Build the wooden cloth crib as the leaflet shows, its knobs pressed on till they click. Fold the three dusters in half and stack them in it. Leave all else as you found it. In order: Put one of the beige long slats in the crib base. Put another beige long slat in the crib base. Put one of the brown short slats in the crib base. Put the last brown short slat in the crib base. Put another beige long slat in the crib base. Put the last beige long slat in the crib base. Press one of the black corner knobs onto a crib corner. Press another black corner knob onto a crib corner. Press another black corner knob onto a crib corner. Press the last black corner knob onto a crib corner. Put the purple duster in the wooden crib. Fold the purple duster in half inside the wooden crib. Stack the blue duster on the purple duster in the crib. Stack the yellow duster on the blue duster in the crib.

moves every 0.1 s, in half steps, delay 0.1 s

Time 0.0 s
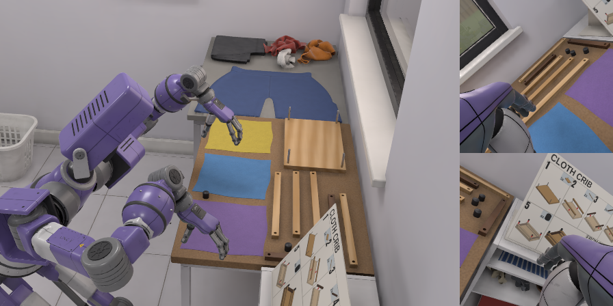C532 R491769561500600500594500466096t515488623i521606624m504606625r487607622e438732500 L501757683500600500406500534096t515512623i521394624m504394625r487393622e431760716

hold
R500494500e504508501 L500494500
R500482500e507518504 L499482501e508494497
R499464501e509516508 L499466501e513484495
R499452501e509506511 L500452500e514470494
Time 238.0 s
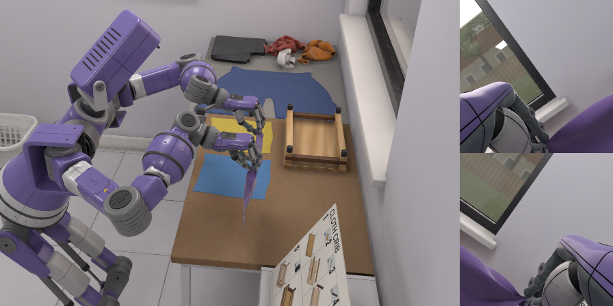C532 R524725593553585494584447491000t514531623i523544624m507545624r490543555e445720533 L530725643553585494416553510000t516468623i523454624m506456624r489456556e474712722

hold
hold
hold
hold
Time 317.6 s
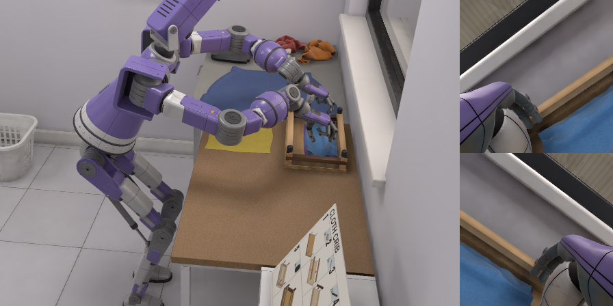C532 R595780725518598498598482488046t515516624i524578625m507578625r490540566e509741674 L600780774518598498402518511051t515486624i524420625m506420625r490460566e517728834

R499532501502500513500 L500530500502500513500
R500534503502500513500 L501532499502500513500
R501530501503500511500 L501530499502500510500
R500524500500500508500 L501524501500500508500
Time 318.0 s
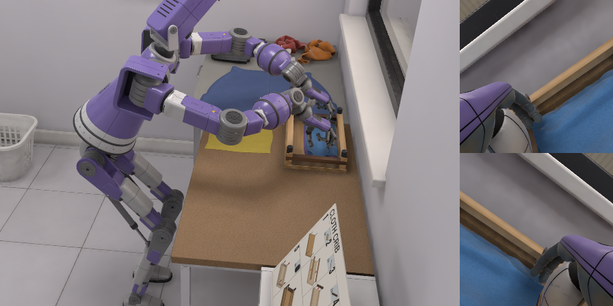C532 R594786725508600499599492488046t515516624i524578625m507578625r490540566e509743677 L600786774508600499401508511051t515486624i524420625m506420625r490460566e518729830

R500514500 L500512500
hold
L500500500
Rm499500500
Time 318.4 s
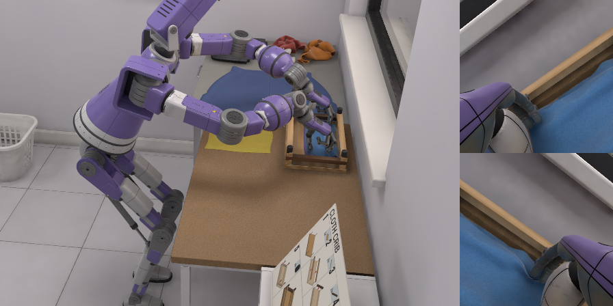C532 R594790725505600499599495488046t515516624i524578625m507578625r490540566e510744679 L600789774504600499401504511051t515486624i524420625m506420625r490460566e519730829

hold
L500500500
R499502499t500504500i499499500m500499500 L500502500
R499508499501502501500t501509499i499496500m500496499r500500498 L500508500
R496512499t501514498i499493499m500493498r500500497 L500512500503500500500e501498496
R497514500t501513498i500493499m500494499 L500512500e503498497
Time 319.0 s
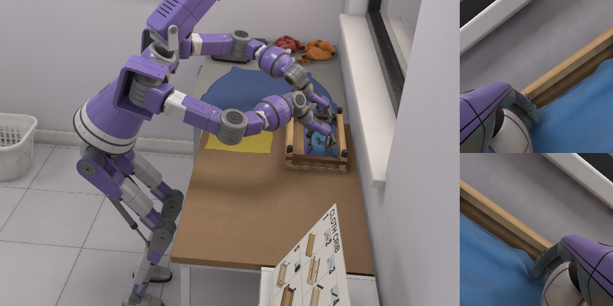C532 R594790725504600500599495487042t515519624i523576625m506576625r490540566e510744679 L600790774504600499401504511051t515486624i524420625m506420625r490460566e519731829

R497510500t500506499r500500497e500500497 L501508499e501498499
R497506500t500500501m500499501r500500497 L500506500
R500498500t499497501i500500501m500500501r500500498 Lt500502500i500498500m500499500
R503504500t499492501i500504501m500504501r500500501 L503504500
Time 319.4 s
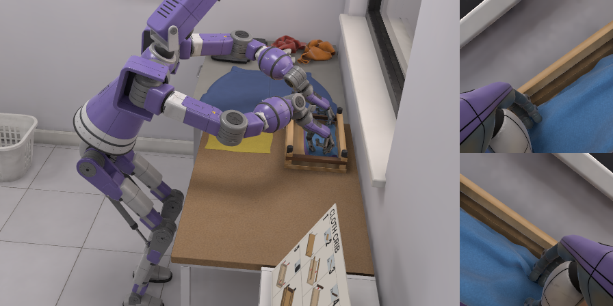C532 R593792725504600500599496487025t516530623i523570624m506570624r490540562e510744678 L600792774504600500401504511051t515486624i524420625m506420625r490460566e519730828

R507500498500502500500t499489501i500506501m500506501r500500504 L504502498500498500500t500504500i500497500m500497500
R507500498t500485501i500511500m500511501r500500505 L506502500
R507500498t500493501i500504500m500505501 Lt500505500i500496500m500496500
R506500500t500489500i500507500m501509500 L506500500500498500500t501505500
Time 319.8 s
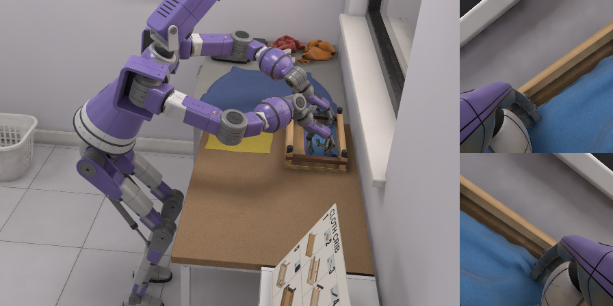C532 R594792725504600500599496486040t515520624i523576625m506575625r490540565e510744679 L601792774504600500401504510056t515489624i524418625m506418625r490460566e520731827

R507500498500502500500t500494500i500501500m501505500 Lt500506500i500496500m500496500
R507500498t500487500i500507500m501511500 L506502500t501505500
Rt500488500i500506500m500510500 Lt500504500
R503500500t500489500i500506500m500510500
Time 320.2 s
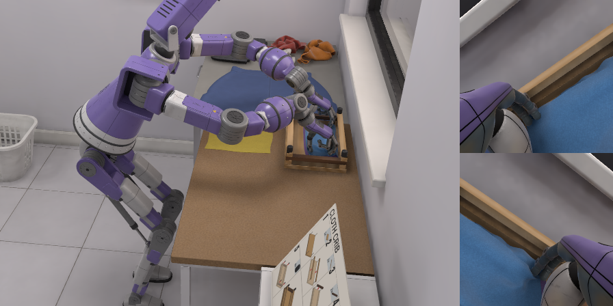C532 R595792725504600500599496485056t515511624i523581625m507583625r490540566e510744680 L602792774504600500401504509065t515494624i524414625m506414625r490460566e520731826

Rm500505500 L500500500t500502500
Rt500502500m500498500 Lt500501500
Rt500507500i500497500m500497500
Rt500513500i500494500m499494500r500500497
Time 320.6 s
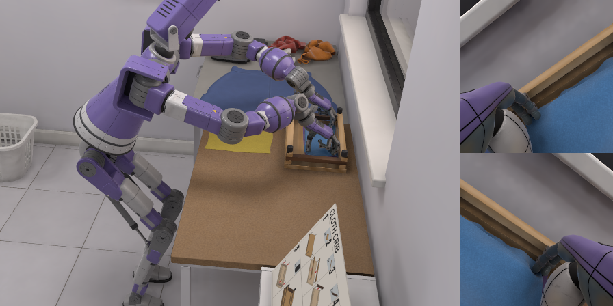C532 R596792725504600500599496485073t515502624i524587625m507591625r490540566e510744681 L602792774504600500401504509067t515496624i524413625m506413625r490460566e520731826

Rt501517500i500491500m499493500 Lt500499500
Ri500492500m500492500r500500497
Ri500494499m500494499r500500497
R500498500t500502500i500497500 L500498500i500501500
